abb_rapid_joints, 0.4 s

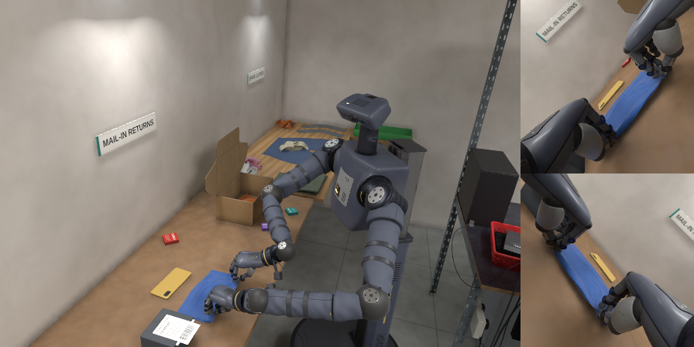R joints 62 -7 -99 80 4 -101 97, 538 102 826, 38 -22 -90, 90 -12 42, 0, tips 16 35 123, 21 48 125, 5 45 125, -13 47 121, -28 49 110. L joints 40 53 -55 85 104 -25 -56, 620 241 825, 38 -22 -90, -57 71 -41, 0, tips 14 -37 123, 21 -43 123, 2 -46 125, -12 -47 122, -28 -49 110. Torso joints 673. Base. Camera 666 1194 1742, -17 -90 -41, -98 17 3
T_ROB_R: MoveAbsJ [62.1,-7.4,-99.0,79.6,4.2,-100.8,96.8], vmax, fine, tool0;
T_ROB_R: g_MoveTo 0.0;
T_ROB_R: Set_thumb [16.0,35.0,123.4];
T_ROB_R: Set_index [21.2,48.0,124.8];
T_ROB_R: Set_middle [5.4,45.0,124.6];
T_ROB_R: Set_ring [-12.8,47.3,121.2];
T_ROB_R: Set_little [-27.9,49.4,109.6];
T_ROB_L: MoveAbsJ [40.2,53.3,-54.8,85.0,103.9,-25.0,-56.3], vmax, fine, tool0;
T_ROB_L: g_MoveTo 0.0;
T_ROB_L: Set_thumb [13.9,-37.1,122.5];
T_ROB_L: Set_index [21.1,-43.1,123.1];
T_ROB_L: Set_middle [2.4,-46.4,125.1];
T_ROB_L: Set_ring [-12.2,-46.7,121.7];
T_ROB_L: Set_little [-28.0,-49.3,109.6];
Set_torso [672.9];
Set_base [0.0,0.0,0.0];

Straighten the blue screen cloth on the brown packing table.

T_ROB_R: MoveAbsJ [59.1,-8.4,-98.0,78.9,-0.7,-102.2,95.5], vmax, fine, tool0;
T_ROB_R: Set_thumb [18.9,63.4,110.6];
T_ROB_R: Set_index [18.9,31.8,116.8];
T_ROB_R: Set_middle [5.0,38.4,120.3];
T_ROB_R: Set_ring [-12.8,47.1,121.1];
T_ROB_R: Set_little [-27.8,50.3,109.5];
T_ROB_L: MoveAbsJ [36.7,54.1,-52.2,86.0,107.1,-23.5,-61.2], vmax, fine, tool0;
T_ROB_L: Set_thumb [18.5,-61.7,111.6];
T_ROB_L: Set_index [18.4,-30.4,116.7];
T_ROB_L: Set_middle [5.1,-39.0,120.4];
T_ROB_L: Set_little [-27.9,-49.3,109.6];
